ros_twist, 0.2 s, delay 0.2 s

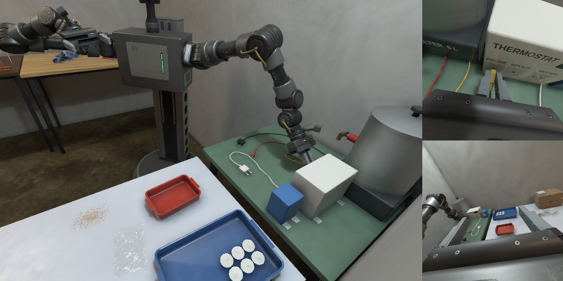R 439 -43 429, 52 85 -7, 84 -53 -10, 110. L 425 812 59, 51 53 -67, 72 -69 0, 12. Base. Camera 1118 540 604, -80 -16 -58, -23 97 5

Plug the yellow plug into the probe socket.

right_twist: {linear: {x: 0.000, y: 0.000, z: 0.000}, angular: {x: 0.00, y: 0.00, z: 0.00}}
right_gripper: {position: 0.110}
left_twist: {linear: {x: 0.018, y: 0.022, z: -0.004}, angular: {x: 0.00, y: 0.00, z: 0.00}}
left_gripper: {position: 0.000}
cmd_vel: {linear: {x: 0.000, y: 0.000}, angular: {z: 0.00}}
